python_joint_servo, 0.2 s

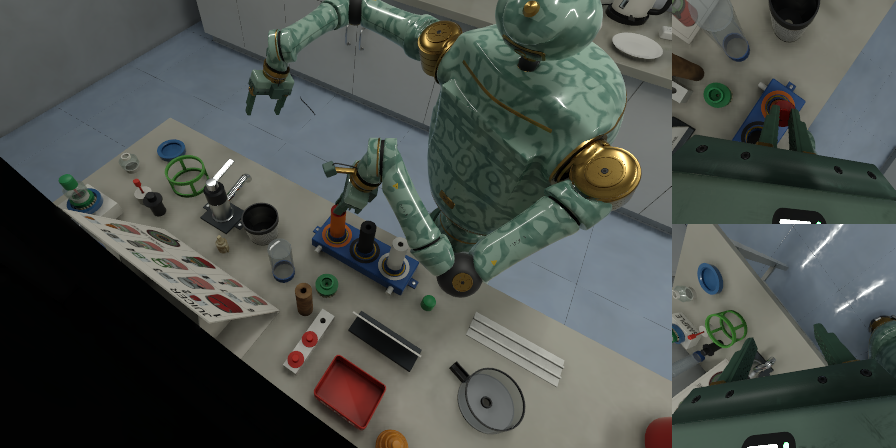R joints 76 83 -67 110 98 -93 -33, 481 -480 179, 33 -15 -93, -94 0 -33, 80. L joints 62 1 -57 106 90 -134 -94, 450 -75 166, 28 -27 -92, -64 -77 3, 14. Torso joints 287. Base. Camera 743 398 898, -29 -48 -82, -88 48 3
right.servo_j([1.324, 1.450, -1.165, 1.913, 1.717, -1.620, -0.579])
right.gripper.move(0.080)
left.servo_j([1.079, 0.018, -1.003, 1.849, 1.571, -2.341, -1.634])
left.gripper.move(0.014)
torso.move(0.287)
base.move(0.000, 0.000, 0.000)

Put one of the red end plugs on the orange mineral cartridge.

right.servo_j([1.326, 1.446, -1.164, 1.908, 1.719, -1.624, -0.579])
left.servo_j([1.056, 0.018, -1.006, 1.831, 1.541, -2.322, -1.666])
left.gripper.move(0.000)
